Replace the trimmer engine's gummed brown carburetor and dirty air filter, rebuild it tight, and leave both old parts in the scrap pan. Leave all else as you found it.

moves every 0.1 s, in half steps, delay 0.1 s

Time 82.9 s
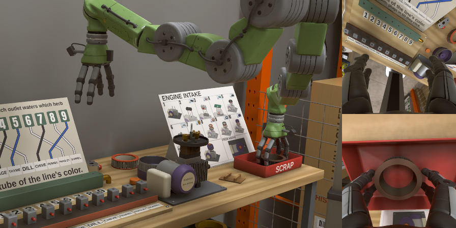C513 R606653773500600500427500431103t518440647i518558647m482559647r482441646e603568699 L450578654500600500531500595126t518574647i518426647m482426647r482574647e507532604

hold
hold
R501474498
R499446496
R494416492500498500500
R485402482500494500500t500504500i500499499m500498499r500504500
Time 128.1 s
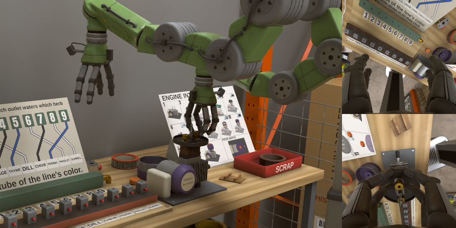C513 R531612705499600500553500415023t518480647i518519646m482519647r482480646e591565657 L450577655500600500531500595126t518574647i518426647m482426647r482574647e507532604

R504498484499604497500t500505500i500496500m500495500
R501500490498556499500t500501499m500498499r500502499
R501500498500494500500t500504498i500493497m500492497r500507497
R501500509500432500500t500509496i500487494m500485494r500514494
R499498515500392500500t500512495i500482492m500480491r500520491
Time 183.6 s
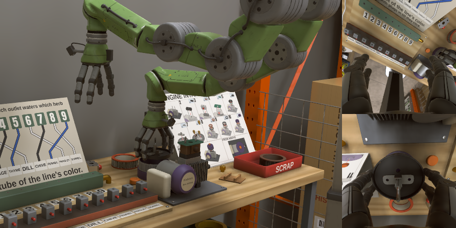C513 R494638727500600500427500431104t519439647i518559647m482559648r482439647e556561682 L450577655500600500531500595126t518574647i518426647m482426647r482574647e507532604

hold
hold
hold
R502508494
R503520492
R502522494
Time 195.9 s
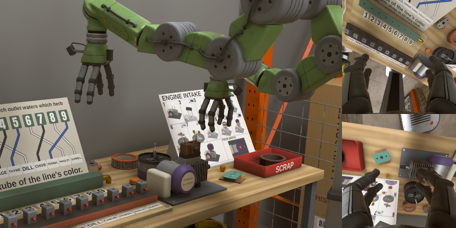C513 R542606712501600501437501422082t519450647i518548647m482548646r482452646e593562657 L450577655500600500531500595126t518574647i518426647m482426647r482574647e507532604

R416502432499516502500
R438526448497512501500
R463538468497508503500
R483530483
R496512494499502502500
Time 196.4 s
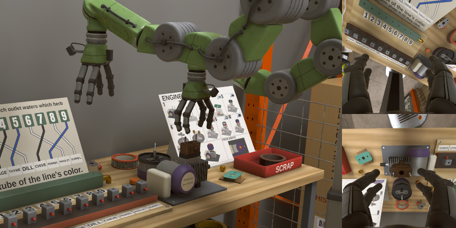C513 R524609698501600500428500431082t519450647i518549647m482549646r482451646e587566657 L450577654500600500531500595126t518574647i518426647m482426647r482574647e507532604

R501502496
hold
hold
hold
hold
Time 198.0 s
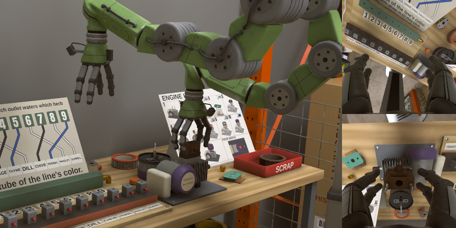C513 R524622697500600500427500431081t519451647i518548647m482549646r482451646e588572657 L450577654500600500531500595126t518574647i518426647m482426647r482574647e507532604

Ri500488500m500488500r500512500
Rt500509500i500488500m500488500r500512500
Rt500511500i500488500m500501500r500499500
Rt500512500i500488500m500501500
Rt500513500i500487500
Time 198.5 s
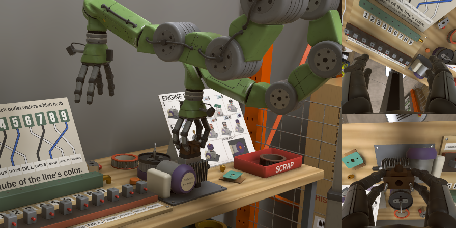C513 R524622697500600500428500431050t519467647i518533647m482538647r482461647e588572657 L450577655500600500531500595126t518574647i518426647m482426647r482574647e507532604

Rt500502499i500497499m500496500r500504500
Rt500503498i500493497m500487499r500513499
Rt500508496i500486494m500480496r500521496
Rt500511496i500483494m500478495r500523495
hold
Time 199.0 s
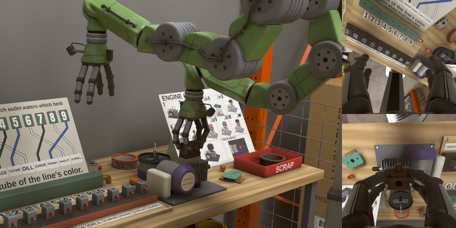C513 R524622697500600500428500431032t519476646i518523646m482537647r482461647e588572657 L450577654500600500531500595126t518574647i518426647m482426647r482574647e507532604

hold
Rt499509497
hold
R502498501
hold
R500496500
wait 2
R500478500
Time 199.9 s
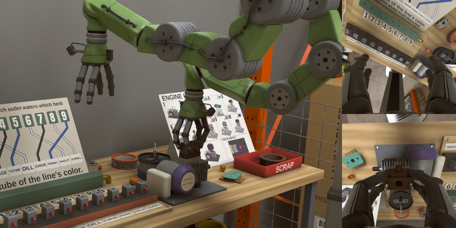C513 R524622697500600500428500431031t519476645i518523645m482537646r482462646e588572657 L450577654500600500531500595126t518574647i518426647m482426647r482574647e507532604

R500458500
R500444500
R500438500e492468506
R502432501e492460506
R508430507500498500500
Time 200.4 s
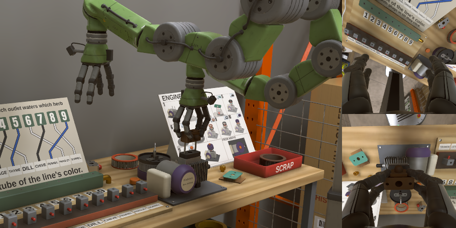C513 R524609698500600500428500431031t519476645i518523645m482537646r482462646e587566657 L450577654500600500531500595126t518574647i518426647m482426647r482574647e507532604

R531446526500486500500
R555468547500472500500
R573494562500458500500
R579514569501450498500
R583530570501446498500
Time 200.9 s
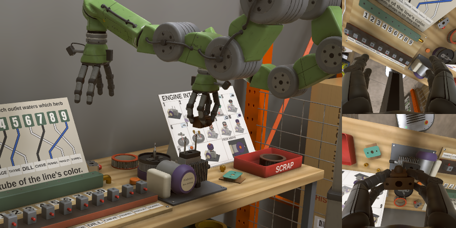C513 R537603710499600499449499414031t519476645i518523645m482537646r482462646e591560658 L450577654500600500531500595126t518574647i518426647m482426647r482574647e507532604

R581536569503444499500
R579540569503444499500
R578542568503444499500
R576544567500444500500
R576546566502444501500
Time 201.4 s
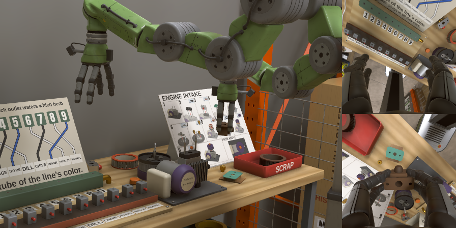C513 R555613726500600499491499400031t519476645i518523645m482537646r482462646e594561660 L450577655500600500531500595126t518574647i518426647m482426647r482574647e507532604

R576548566502444501500
R576550566503444499500
R576550566503444499500
R574552565504444499500
R573554564504446499500
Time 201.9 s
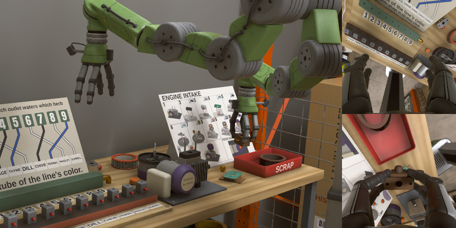C513 R576628746500600499544499410031t519476645i518523645m482537646r482462646e595563671 L450577655500600500531500595126t518574647i518426647m482426647r482574647e507532604

R570554561503450499500
R556546550502462501500
R541536534502474501500
R524520517t500508498
R511508506503496499500
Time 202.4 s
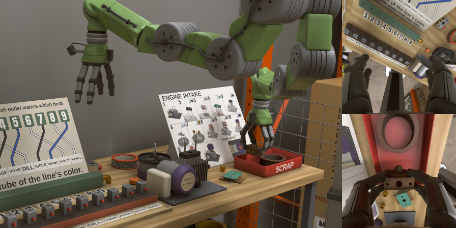C513 R589639757499600499568499427031t519476645i518523645m482537646r482462646e597564682 L450577655500600500531500595126t518574647i518426647m482426647r482574647e507532604

hold
hold
hold
hold
hold
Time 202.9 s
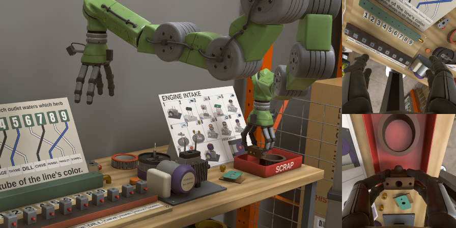C513 R589639757500600500568500427031t519476646i518523645m482537646r482462646e597564682 L450577654500600500531500595126t518574647i518426647m482426647r482574647e507532604

R501514492499500502500
R498532487496500505500
R498550487
R500556494
R501548496
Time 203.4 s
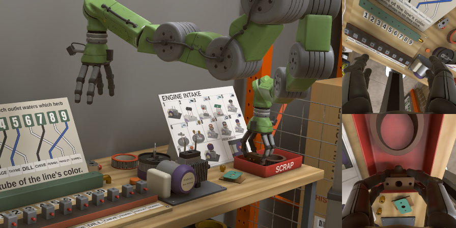C513 R589647756498600497568499427031t519476646i518523645m482537646r482462646e597565682 L450577655500600500531500595126t518574647i518426647m482426647r482574647e507532604

R501530498t500506498i500489497m500484497r500517497
R499512497t500502499i500496499m500495499r500506499
Rt500499500i500501500m500501500r500499500
Rt500498500i500501500m500501500r500499500
Rt500498500i500502500m500501500r500499500
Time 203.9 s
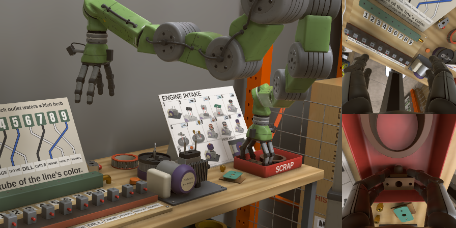C513 R588653756498600498568500427034t519475645i518524646m482538646r482460646e597567684 L450577654500600500531500595126t518574647i518426647m482426647r482574647e507532604

R501500496t500498500i500502500m500502500r500498500
Rt500492500i500508500m500506500r500495500
Rt499482501i500517501m500511500r500489500
Rt499480501i500519501m500512500r500488500
Rt500488500m500507500r500493500
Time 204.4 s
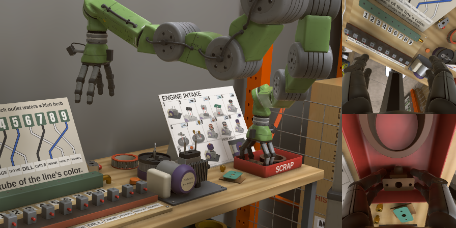C513 R588653756498600498568500427059t519461646i518536646m482546647r482452647e597567684 L450577655500600500531500595126t518574647i518426647m482426647r482574647e507532604

Rt500496500m500502500r500499500
Rm500498500r500502500
Rm500496500r500504500
Rm500496500r500504500
Rr500504500
hold
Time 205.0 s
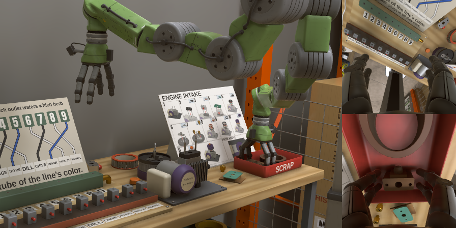C513 R588653756498600498568500427076t518454646i518546647m482547646r482452646e597567684 L450577655500600500531500595126t518574647i518426647m482426647r482574647e507532604

hold
R501470498
R501438498e501478492
R501406498
R501390496t500497500i500503500m500502500r500498500
R501378498
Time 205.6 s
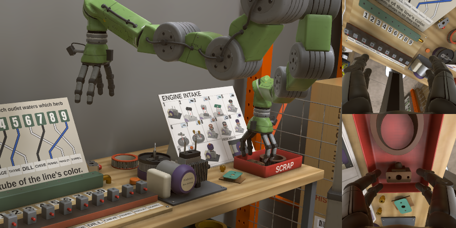C513 R588640756498600498568500427077t518454646i518546647m482547647r482453646e597563680 L450577655500600500531500595126t518574647i518426647m482426647r482574647e507532604

R501376498t500498500
R501376498
R500376500
R501376498
R501380498
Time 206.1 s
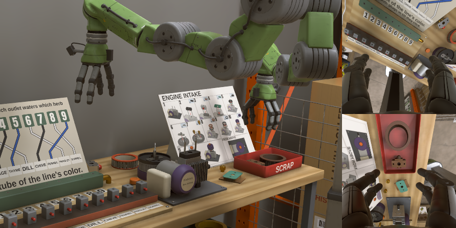C513 R588612756498600499568501427082t518451646i518549647m482549647r482451646e598554680 L450577655500600500531500595126t518574647i518426647m482426647r482574647e507532604

R501396496e498458516
R501418498e498472518
R501454498e497486514
R501480498
hold
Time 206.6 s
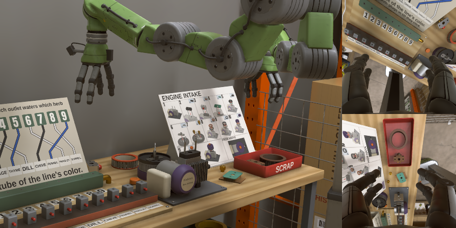C513 R588589756498600499568501427082t518451646i518549647m482549647r482451646e597545682 L450577654500600500531500595126t518574647i518426647m482426647r482574647e507532604

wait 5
R501498496
hold
hold
B500500503
B500500512
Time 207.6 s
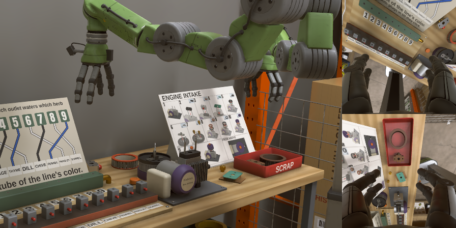C513 R588589756498600498568500427082t518451646i518549647m482549647r482451646e597545682 L450577655500600500531500595126t518574647i518426647m482426647r482574647e507532604

B500500526
B500500540
B499501553
B499501563
B499501571
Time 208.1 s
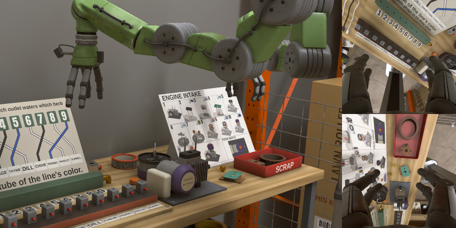C513 R564589753498600497579500438082t518451646i518549647m482549647r482451646e584545681 L443577632500600500517501599126t518574647i518426647m482426647r482574647e507532590

B500500577
R502498497 B500500580
B499500580
B499501577
B499501571
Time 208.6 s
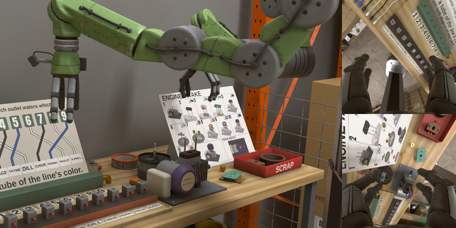C513 R526589739499600497592500460082t518451646i518549647m482549647r482451646e566545676 L439577592500600500492500600126t518574647i518426647m482426647r482574647e510532571

B500501563
B500500554
B500500542
B499500528
B500500514
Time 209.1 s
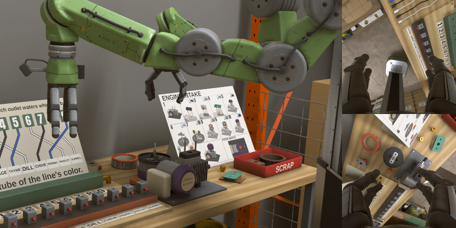C513 R500589722500600497598500478082t518451646i518549647m482549647r482451646e549545668 L443577561500600500472500596126t518574647i518426647m482426647r482574647e518532553

B500499509
B501497515
B502494529
B504491544
B505488556
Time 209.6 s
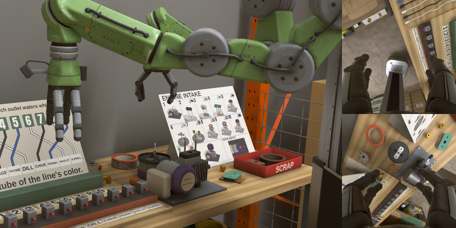C513 R491589717500600497599500485082t518451646i518549647m482549647r482451646e544545665 L445577552500600499466500594126t518574647i518426647m482426647r482574647e520532549

B505486566
B506485573
B506485578
B507484580
B506484579
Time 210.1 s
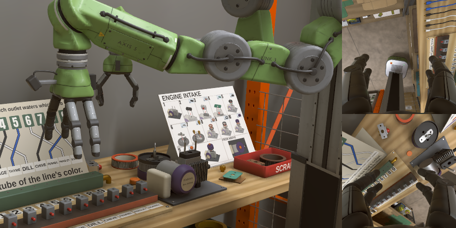C513 R456589690501600497599500513082t518451646i518549647m482549647r482451646e521545655 L458577519500600499441500581126t518574647i518426647m482426647r482574647e532532536

B506484575
B506486569
B505488561
B504490550
B503492538
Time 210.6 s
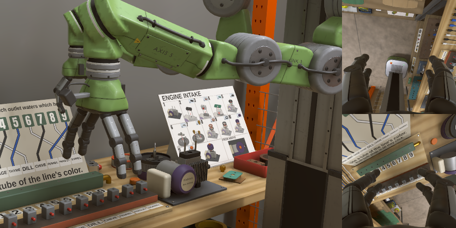C513 R435589663501600497594500534082t518451646i518549647m482549647r482451646e507545644 L474577496500600500425500566126t518574647i518426647m482426647r482574647e541532529

B502495524
hold
hold
hold
hold
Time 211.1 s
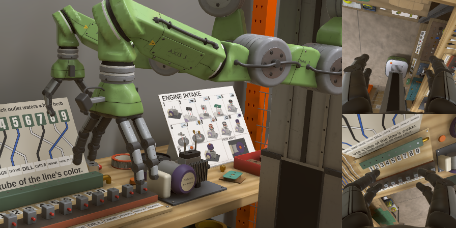C513 R431589655501600497592500540082t518451646i518549647m482549647r482451646e503545639 L479577491500600500421500562126t518574647i518426647m482426647r482574647e545532527

hold
R506498502500502500500
R522498510500510500500
R544500524500520500500e528518502 Le498498498
R568506540502536500500
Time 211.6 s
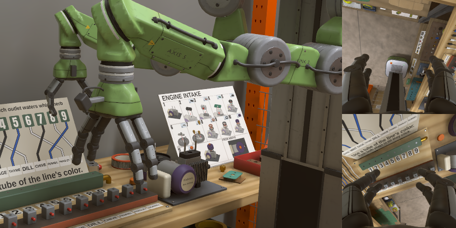C513 R433589657501600497594500535082t518451646i518549647m482549647r482451646e504545639 L478577491500600500421500562126t518574647i518426647m482426647r482574647e545532527

R582516554502550498500
R584524566502558498500
R576534572500562498500
R562542578502562498500
R550546584502562498500
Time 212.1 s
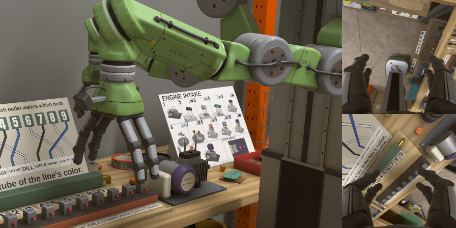C513 R452595672500600497599500490082t518451646i518549647m482549647r482451646e517553640 L479577491500600500421500562126t518574647i518426647m482426647r482574647e545531527

R536550588502560498500
R524554588502560498500
R512558588504560498500
R502560588504562500500
R490562586504562500500
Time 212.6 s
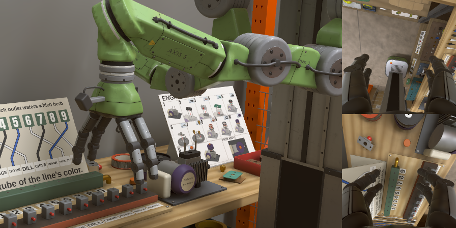C513 R458611696501600498577498436082t518451646i518549647m482549647r482451646e515563648 L479577491500600500421500562126t518574647i518426647m482426647r482574647e545532527

R482562582504560500500
R474564578504558502500
R470564574504556502500
R474554560502542502500
R480538542502528502500
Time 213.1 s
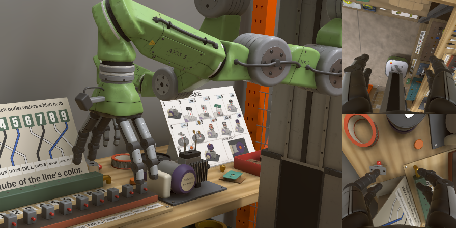C513 R451627716501600499538498407082t518451646i518549647m482549647r482451646e505566662 L479577491500600499421500562126t518574647i518426647m482426647r482574647e545532527

R490520522
R496508508504504504500
hold
hold
R502498500500500500500
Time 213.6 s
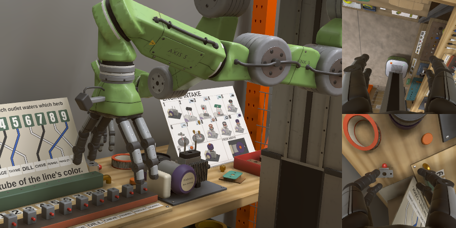C513 R449630719500600500532500405082t518451646i518549647m482549646r482451646e504566663 L479577491500600500421500562126t518574647i518426647m482426647r482574647e545532527

hold
hold
hold
hold
hold
hold
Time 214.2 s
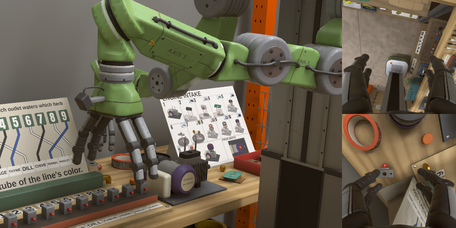C513 R449630719500600500532500405082t518451646i518549647m482549646r482451646e503566663 L479577491500600499421500562126t518574647i518426647m482426647r482574647e545532527

hold
R502500498
hold
hold
hold
R486502522
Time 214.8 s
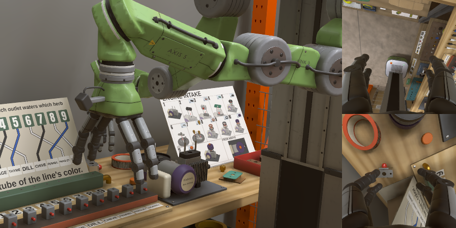C513 R449631719500600500532500405082t518451646i518549647m482549646r482451646e503566663 L479577491500600500421500562126t518574647i518426647m482426647r482574647e545532527

R468508546
R458510560
R462512556
R476506534
R492500512
